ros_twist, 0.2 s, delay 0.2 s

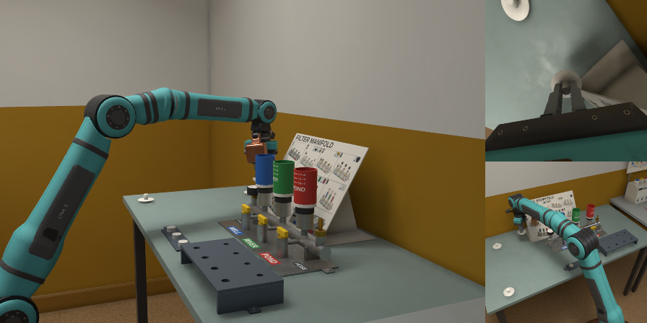R 853 334 111, 0 1 -100, 88 -47 -1, 16. Camera 380 -1315 439, 24 96 -16, 97 -24 0

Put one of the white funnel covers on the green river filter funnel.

twist: {linear: {x: -0.024, y: -0.199, z: 0.134}, angular: {x: 0.00, y: 0.00, z: 0.00}}
gripper: {position: 0.010}
